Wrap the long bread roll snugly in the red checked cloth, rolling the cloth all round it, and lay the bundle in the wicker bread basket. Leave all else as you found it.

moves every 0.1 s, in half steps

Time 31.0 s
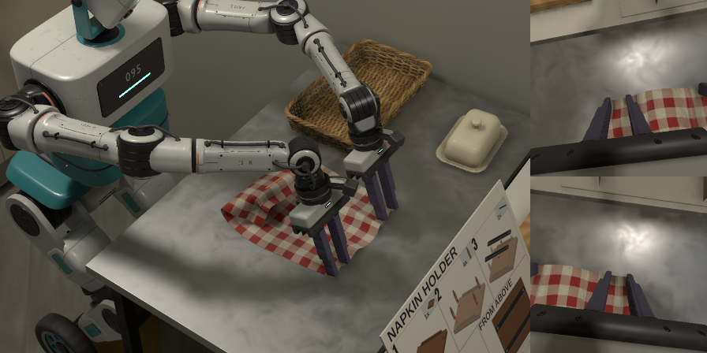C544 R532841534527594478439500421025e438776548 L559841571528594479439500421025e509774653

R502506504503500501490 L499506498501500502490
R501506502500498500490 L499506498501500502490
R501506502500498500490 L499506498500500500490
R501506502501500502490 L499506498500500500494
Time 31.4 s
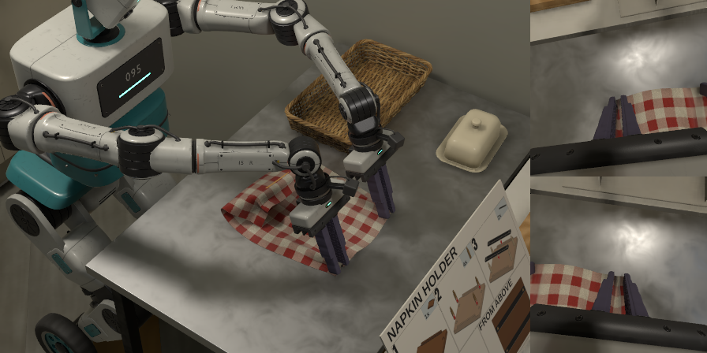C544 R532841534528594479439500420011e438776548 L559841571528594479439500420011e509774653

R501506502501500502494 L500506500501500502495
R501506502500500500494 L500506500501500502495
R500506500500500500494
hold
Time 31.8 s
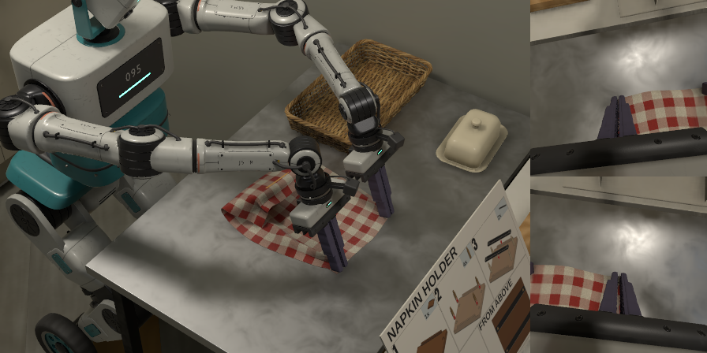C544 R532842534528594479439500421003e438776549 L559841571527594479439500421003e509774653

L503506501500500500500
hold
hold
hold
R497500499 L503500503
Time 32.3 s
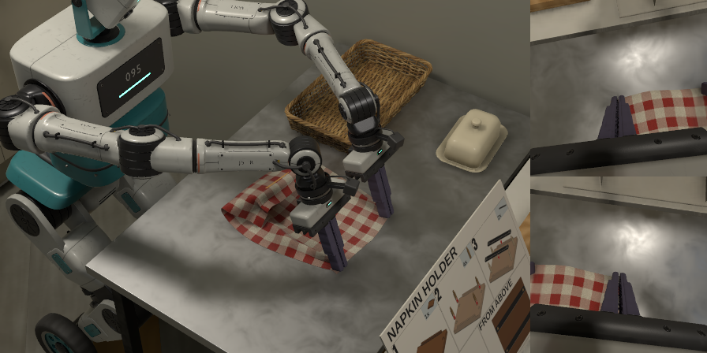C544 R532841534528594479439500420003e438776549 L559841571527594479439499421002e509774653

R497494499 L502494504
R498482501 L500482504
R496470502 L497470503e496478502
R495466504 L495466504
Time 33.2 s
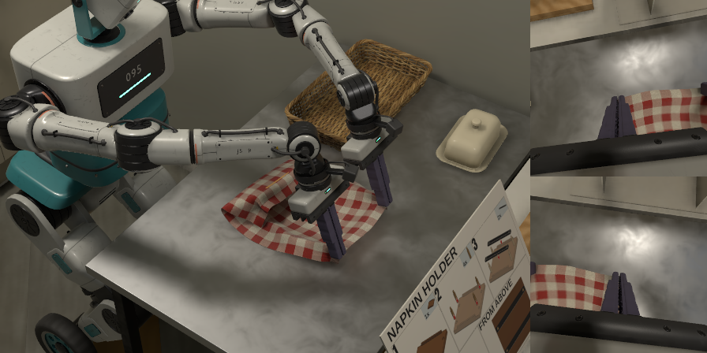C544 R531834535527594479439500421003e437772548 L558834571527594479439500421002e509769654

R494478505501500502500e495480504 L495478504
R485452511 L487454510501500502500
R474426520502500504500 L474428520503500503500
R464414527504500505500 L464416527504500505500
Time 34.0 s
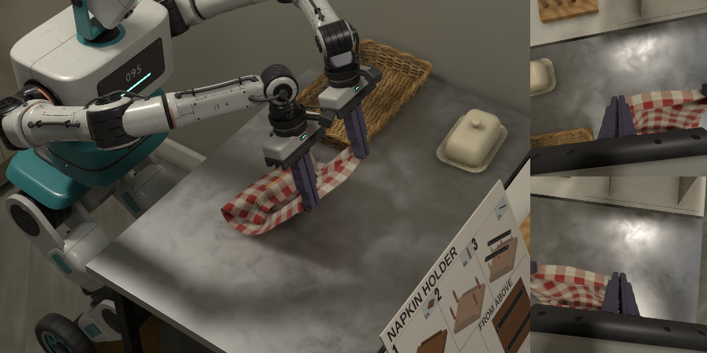C544 R516806547523596483439500420003e427753544 L543807583524596482439500421002e507753667

R422458561502500505500e452452482 L424458560505500506500e496470561
R417470563504500505500e452458482 L418470563505500506500e495474563
R415482564505500506500e457468482 L417482565e495482563
R414494567505500506500e462476484 L416494566505500506500e496488561
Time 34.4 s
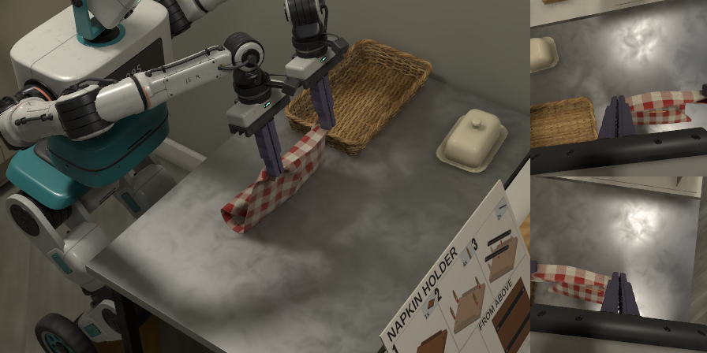C544 R498799561521597485440500420003e416743539 L525800596521597484439500421002e506748681

R416512566505502506500e467482484 L416512566505500506500e497496556
R417530565505502506500e472490486 L419530564505500506500e498504554
R424548560503500507500e481498487 L426548559505500506500e501512548
R430564555503500507500e490504487 L432562554505500506500e504516538
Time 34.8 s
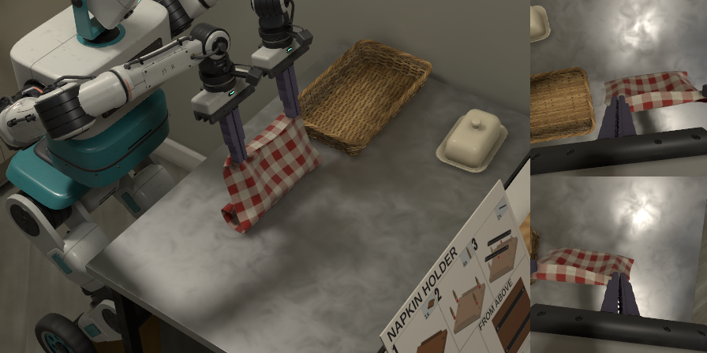C544 R480804575517598487439500421003e410741536 L508805610517598486439500421002e505748693

R440578547505500506500e499512487 L439578545505500506500e509522529
R449588538505500506500e508520488 L451588537505500506500e511528519
R466594526505500506500e517528490 L469590525505500506500e514530507
R482590514504500505500e523532492 L483586512e515530495
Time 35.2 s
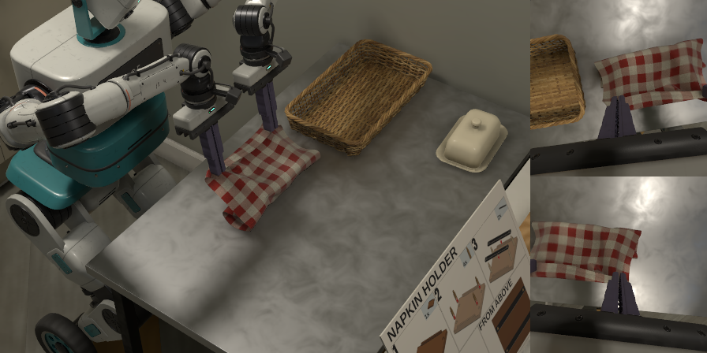C544 R469823583514598489439500421003e411744534 L497823618514599490439500421002e507753698

R495578504504500505500e523532492 L496576502502500504500e515528489
R504564498e522530495 L505562496502500504500e514524487
R510552493502500504500e518526496 L510552493e511520484
R509544491 L510542493503500501500
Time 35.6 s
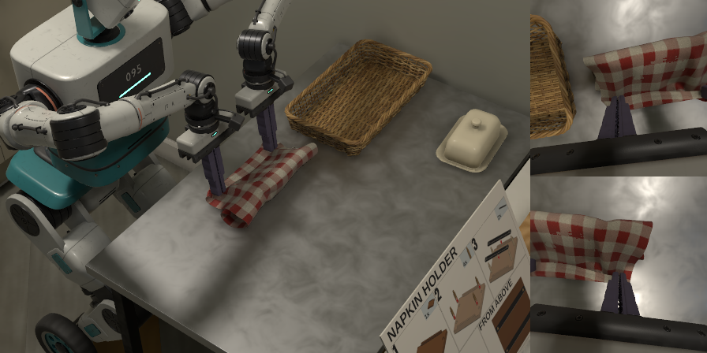C544 R469837583511599491439500421003e416750533 L497837618511599491439500421002e510759695

R506526495 L506524495
hold
hold
hold
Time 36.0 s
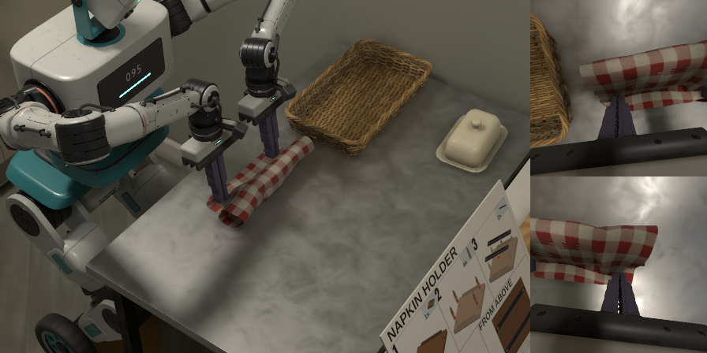C544 R470840582511599491439500421003e417752532 L498840617511599492439500421002e511760694

hold
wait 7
R500498500500500500523 L500500500500500500524
L500498500
R500498500
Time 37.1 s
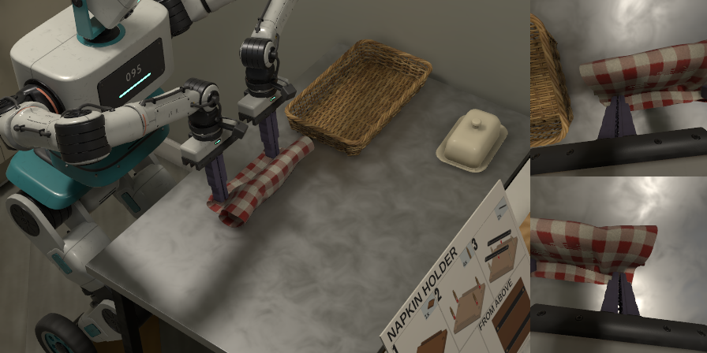C544 R470840582511599491439500421003e417752532 L498840617511599492439500421002e511760694

R498496501500500500524 L501494502500500500526
R498488501 L499478503
R496478502501500502500 L496458502500502500511
R495466502503500503500 L497448493500514500500
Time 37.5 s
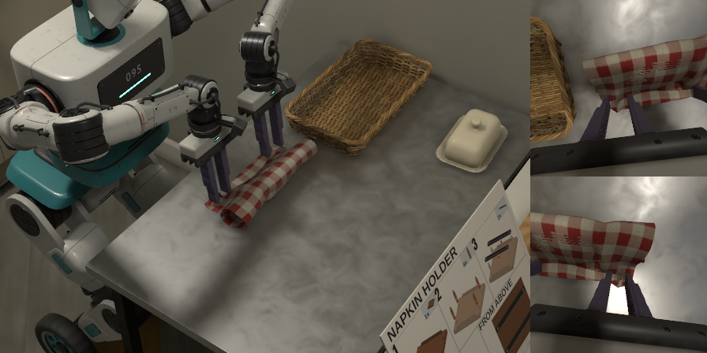C544 R470837582511599491439500421027e416751532 L498835617511599491439500421036e510758695

R492456501503500503509 L500446485503530501510
R485450491502500504500 L501456478504544500500
R478452479502500505509 L504468474506554499511e499490474
R470460467504500505500 L507476471507558501500e500494470
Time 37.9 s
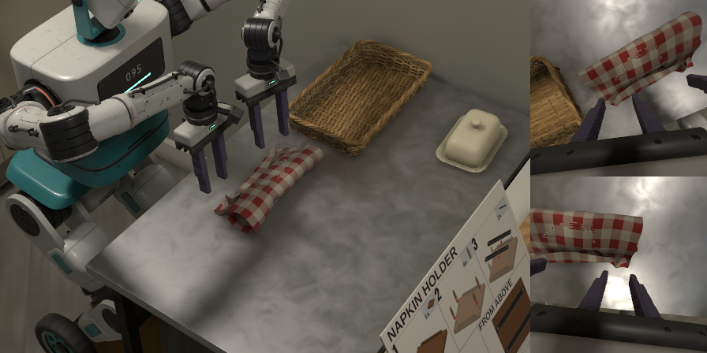C544 R466827580508600494439500421045e411748530 L498825613508599491417502444057e509756692

R466468458503500503509e448494473 L505478467505558502510e502498466
R464472455502500505500e448496473 L502482466504558500500
R465474456502500505508e451500474 L502486464506558499511
R463474457502500505500 L499490463506558499500
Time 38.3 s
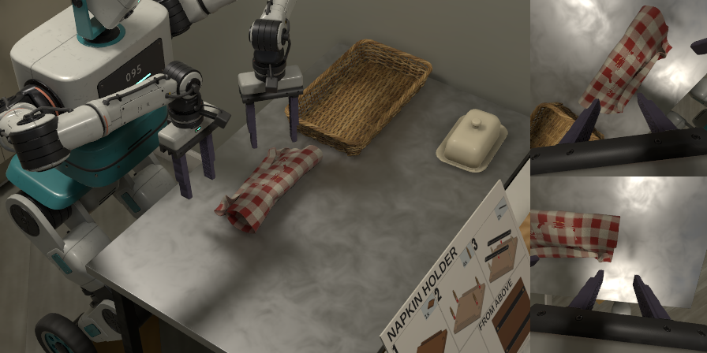C544 R459820571505600497439500421062e399748523 L499821606503600494401502485079e510756684

R463472455502500504509 L496494462504558500511
R464472455502500504500 L495496463504560500500
R465474456502500505506 L492498462504560500510
R470478461502500505500 L491500460504556500500e493502450
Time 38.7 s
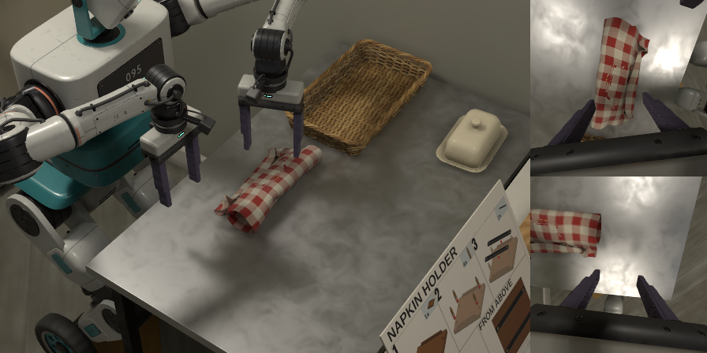C544 R451814561502600499439500421077e388750518 L498820597500600497405501530100e510758673

R474480466502500504503 L492500462504554500504e491500451
R481484476 L494500472504544500500
R486490484501500502500 L496500480502530499500
L498500490500514500500
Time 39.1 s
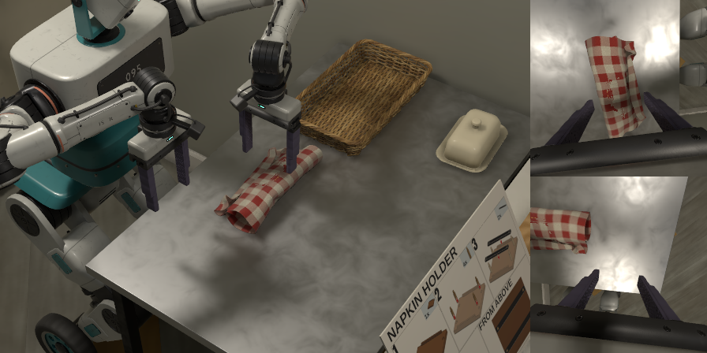C544 R446811555500600500439500421080e382751516 L496820591500600500420499560104e509758664

R499498498
hold
hold
L505516498500498500496
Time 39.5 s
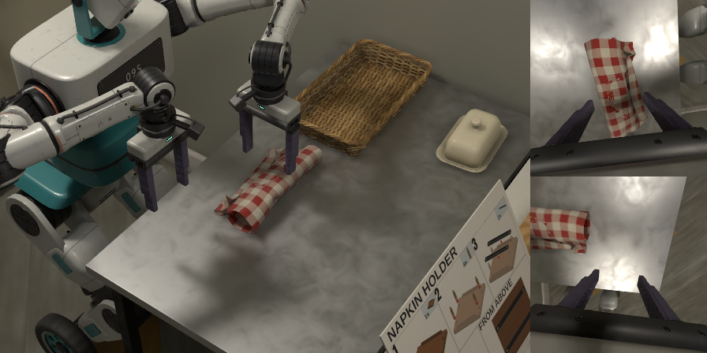C544 R446810555500600500439500421080e382751516 L496820590499600500421499561104e509759664

L510532493500494500500
L514552492500494500500
L510564493500496500497
L505560498e505522498
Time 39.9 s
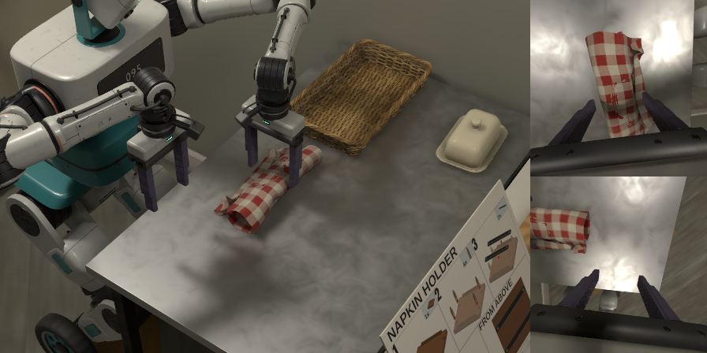C544 R446810555500600500439500421080e382751516 L499830589499600500419499558097e510764663

L502548499499498498497
L500536500
L500530500500500500497
L502518499
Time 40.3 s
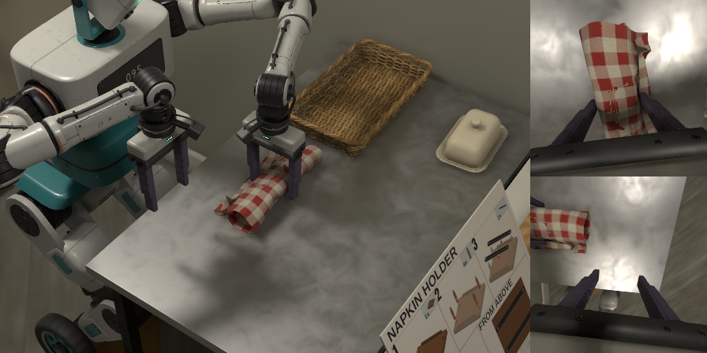C544 R446810555500600500439500421080e382751516 L499839589500600500418500557091e511767663

L500508500500500500497
hold
L500502500500500500497
L500502500
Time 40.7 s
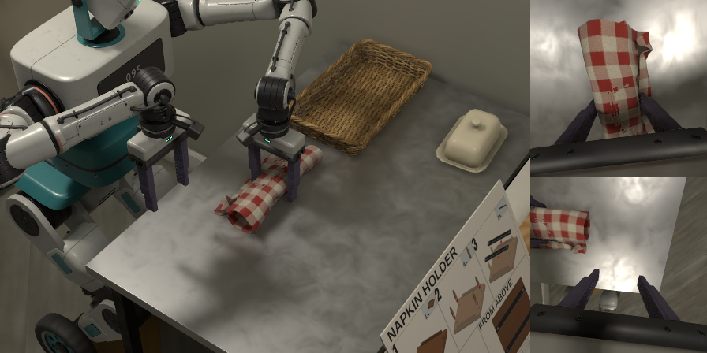C544 R446810555500600500439500421080e382751516 L499840589500600500418500557085e511768662

L500502500500500500497
L500502500
L500504500500500500497
hold
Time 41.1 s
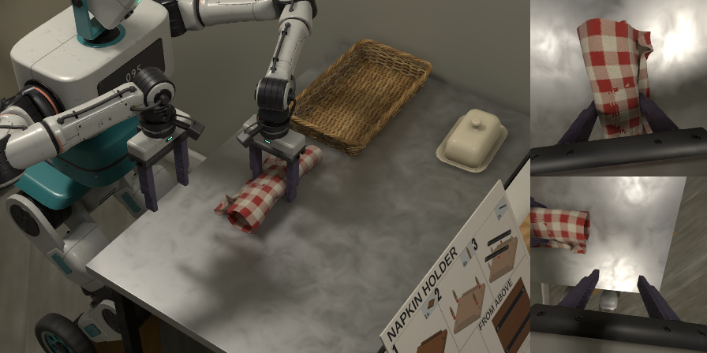C544 R446810555500600500439500421080e382751516 L499841589500600500418500557079e511768662

L500502500500500500497
hold
L500500500500500500497
hold
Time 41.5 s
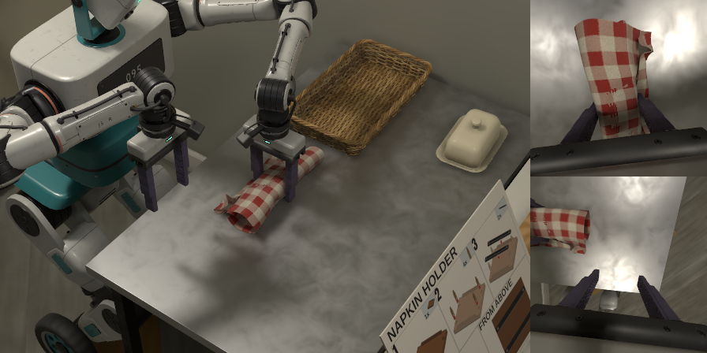C544 R446810555500600500439500421080e382751516 L499841589500600500418500557073e511768662

L500500500500500500497
hold
L500500500500500500497
hold
L500496500500500500497
L500478500
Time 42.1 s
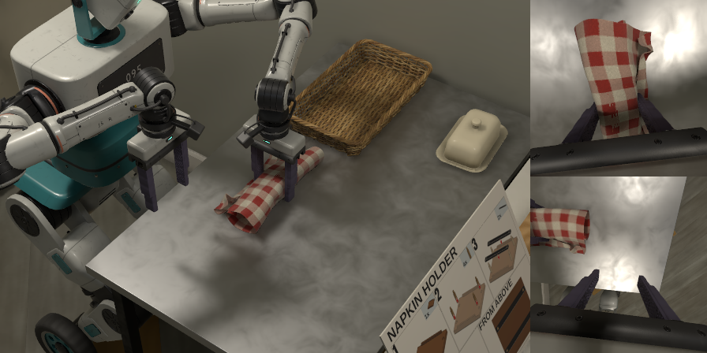C544 R446810555500600500439500421080e382751516 L499841589500600500418500557070e511768662

L500454500
L500428500
L500408500e486454502
L503400503e484450503
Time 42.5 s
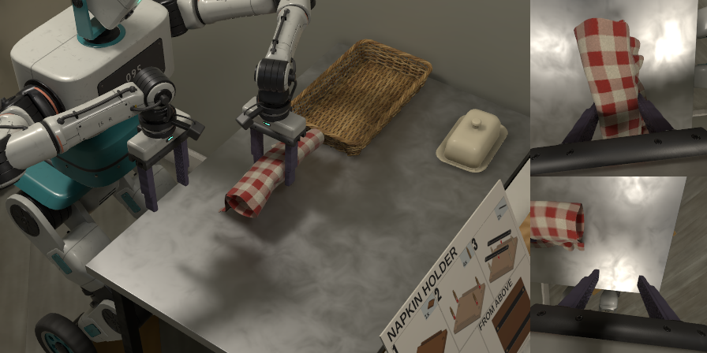C544 R446810555500600500439500421080e382751516 L499826589500600500418500557070e509762663

L509404509e486458508
L529424531e495472528
L550446552
L562472566
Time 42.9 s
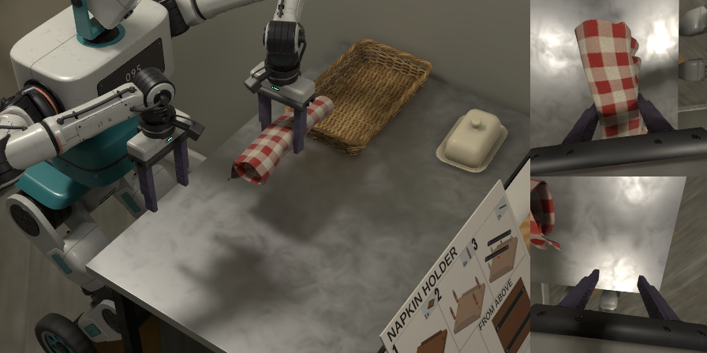C544 R446811555500600500439500421080e382751516 L505809595500600500418500557070e508755669

L566492574500502500500
L568502575e511512569
L570502574e507510565
L568500575e504512559
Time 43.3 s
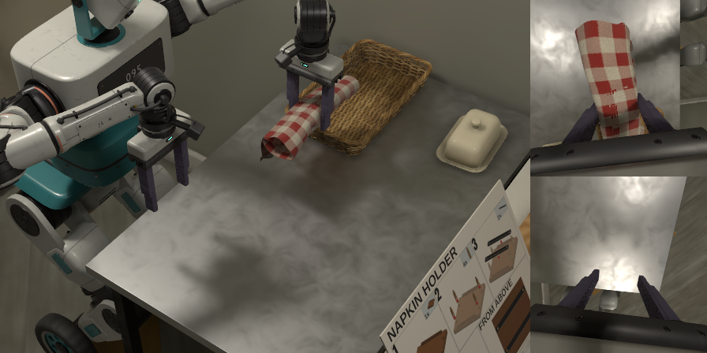C544 R446810555500600500439500421080e382751516 L520808612500600500419500558070e511758685

L568500575e503516556
L570500574e499514553
L568500575
L568500575
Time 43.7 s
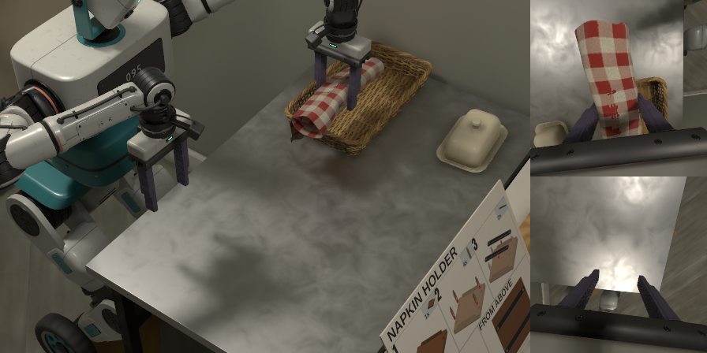C544 R446810555500600500439500421080e382751516 L535809629500600500419500558070e511761697

L569500572
L569500572
L567502573e496506526
L565510572e495506524
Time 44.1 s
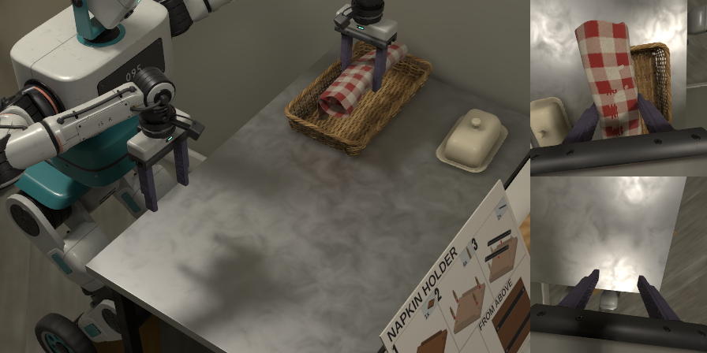C544 R446810555500600500439500421080e382751516 L548809643499600500419500558070e510764704

L559516568e496510521
L543524553e497512519
L528524534
L513514514
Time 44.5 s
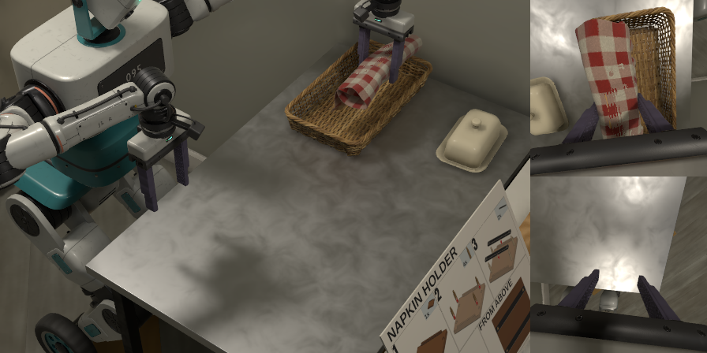C544 R446810555500600500439500421080e382751516 L560814657499600500419500558070e510767708

hold
L500500500
hold
hold
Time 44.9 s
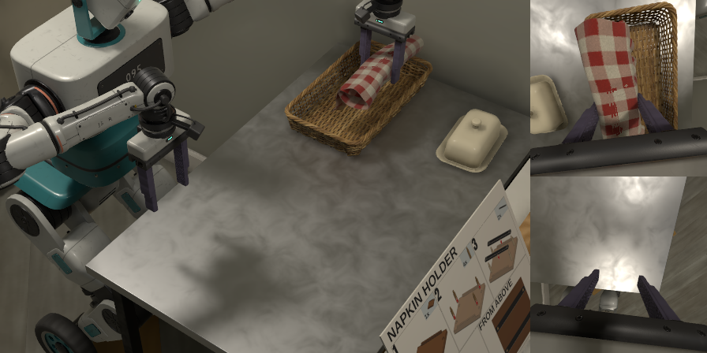C544 R446810555500600500439500421080e382751516 L561814657500600500419500558070e509767708

hold
hold
L498498501500502500500
hold
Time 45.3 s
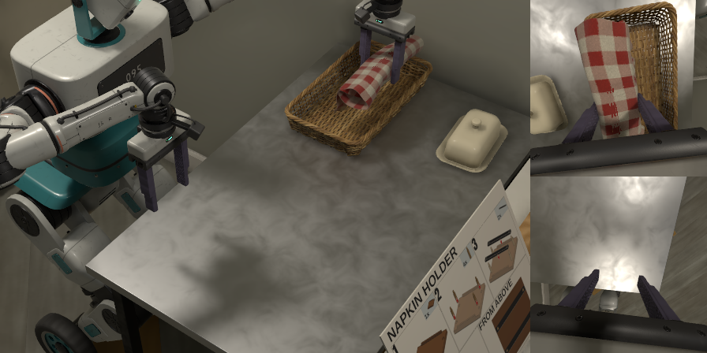C544 R446810555500600500439500421080e382751516 L561814657500600500419500559070e509767708

hold
hold
hold
hold
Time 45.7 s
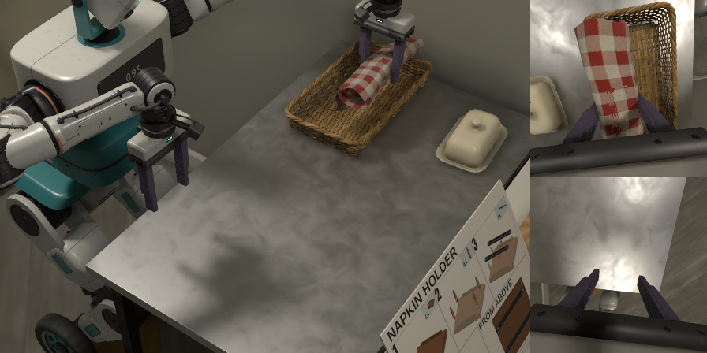C544 R446810555500600500439500421080e382751516 L560814657500600500419500559070e509767709

hold
hold
hold
hold
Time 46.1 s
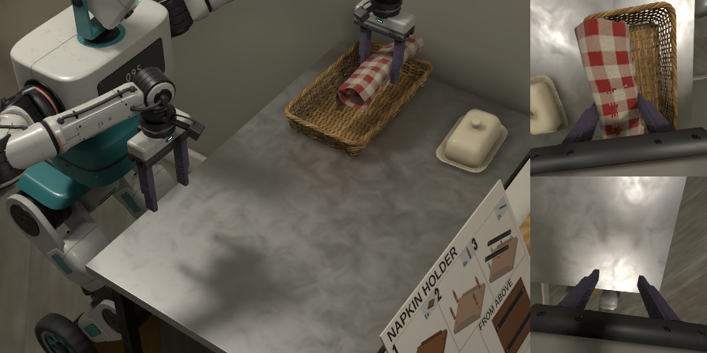C544 R446810555500600500439500421080e382751516 L560814657500600500419500559070e509767709

hold
hold
hold
L500520500
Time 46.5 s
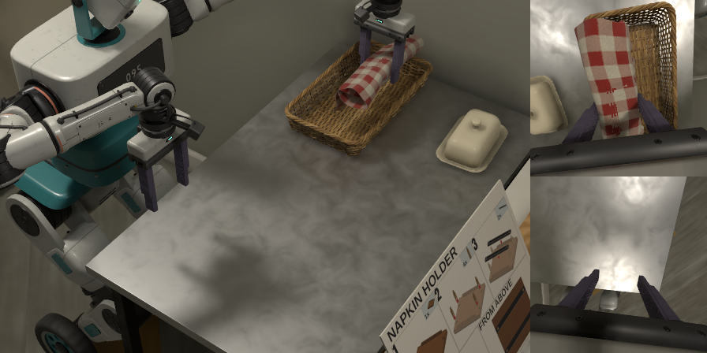C544 R446810555500600500439500421080e382751516 L560815657500600500419500559070e509767709

L500540500
R500500500 L496556502
L492562506
L477548517
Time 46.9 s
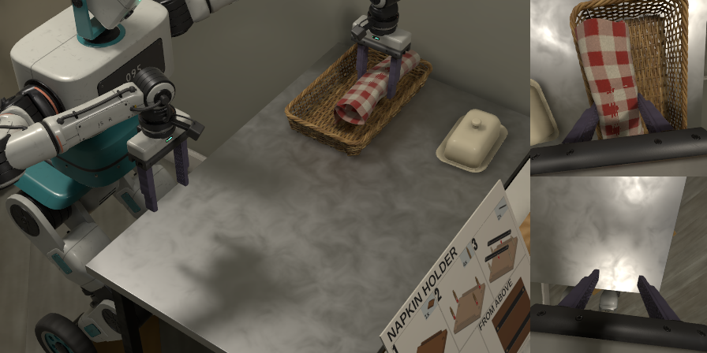C544 R446810555500600500439500421080e382751516 L559827658500600500419500559070e509772712

L464530527
L460522529
L466522526
L470526522
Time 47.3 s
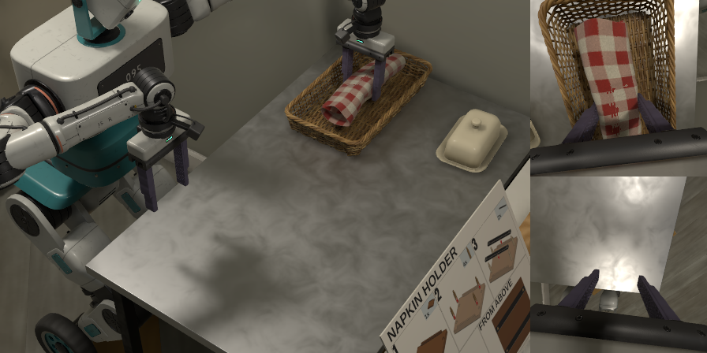C544 R446810555500600500439500421080e382751516 L551833664500600500419500559070e505776722

L475528518
L483528512
L490524507
L495514504
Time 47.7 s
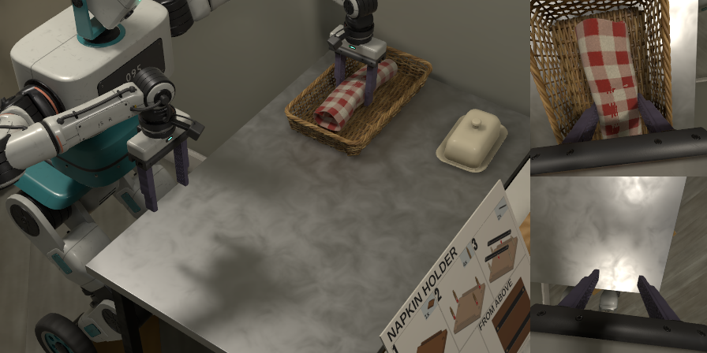C544 R446810555500600500439500421080e382751516 L548838666500600500419500559070e503779726

L498504501
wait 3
L500498500500500500520
hold
L500496500e501492497
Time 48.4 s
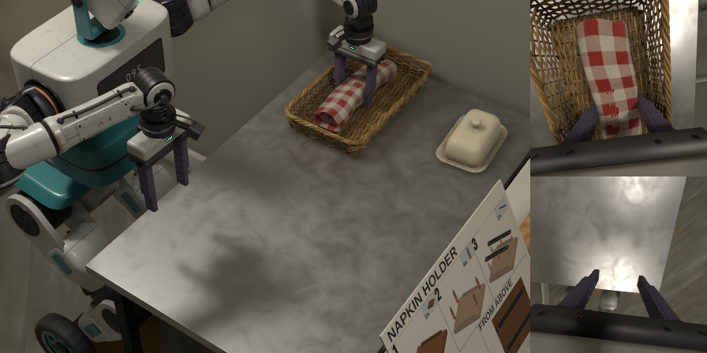C544 R446810555500600500439500421080e382751516 L547839667500600500419500559070e503779726

L500492500
L500478500
L500458500
L500432496
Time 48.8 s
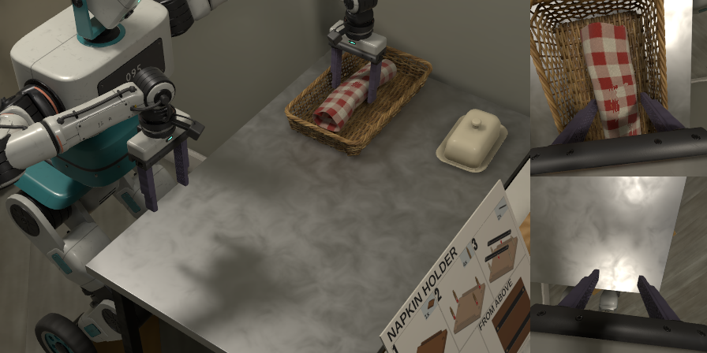C544 R446810555500600500439500421080e382751516 L547835667500600500419500559090e503777726

L498416490500500500508
L494412472
L490414458501500502508e515456456
L486420449
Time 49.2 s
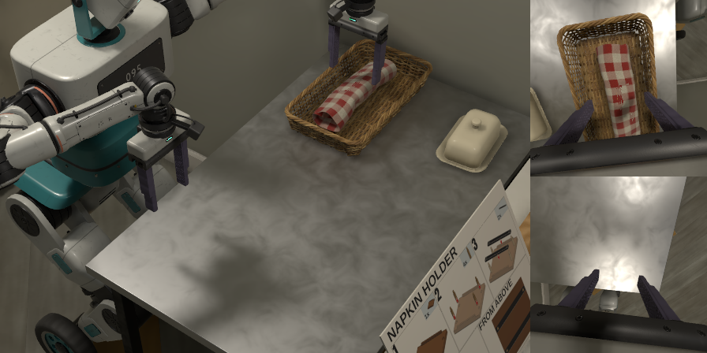C544 R446810555500600500439500421080e382751516 L546814661500600500419500559106e505770719

L487428447502500499504
L489446457
L492464468e501472473
L497482484e497480488
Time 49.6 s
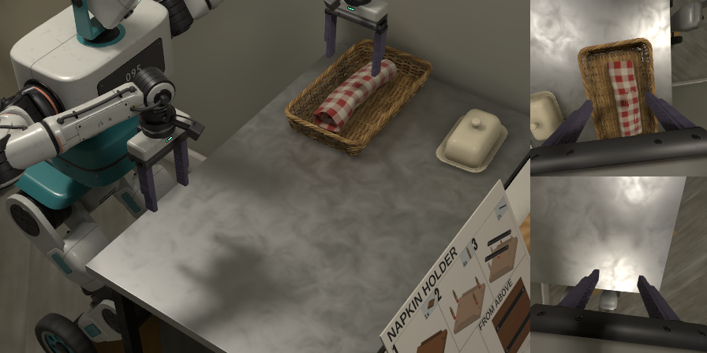C544 R446810555500600500439500421080e382751516 L544802651500600501419499559110e507763710

hold
hold
hold
hold
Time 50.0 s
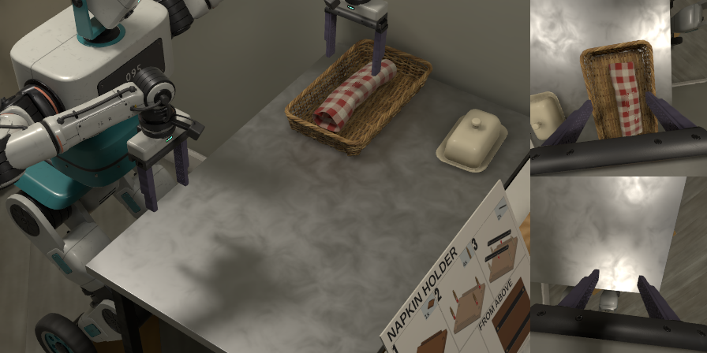C544 R446810555500600500439500421080e382751516 L544801651500600501419500559110e507762710

hold
hold
hold
hold
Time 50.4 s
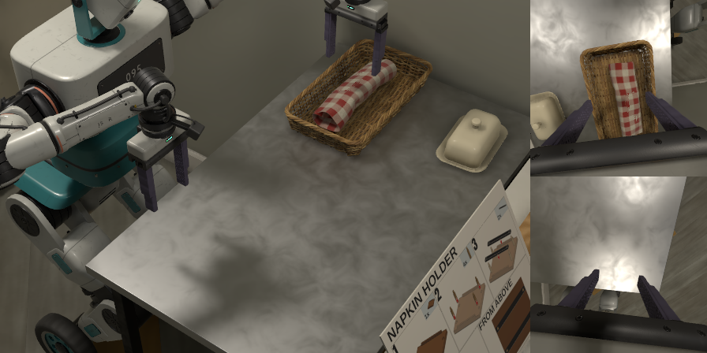C544 R446810555500600500439500421080e382751516 L544801651500600501419500559110e507762710

hold
hold
hold
hold
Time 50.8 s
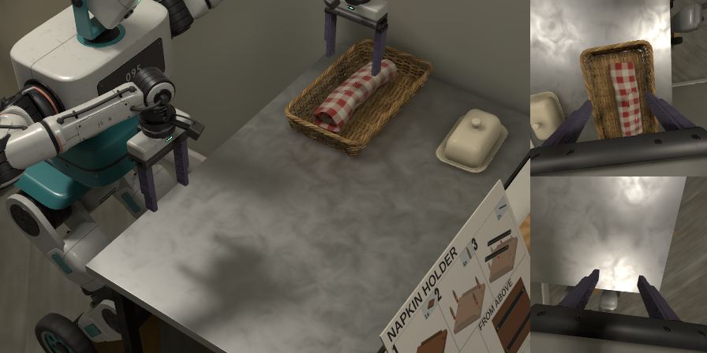C544 R446810555500600500439500421080e382751516 L544801651500600501419500559110e507762710

done
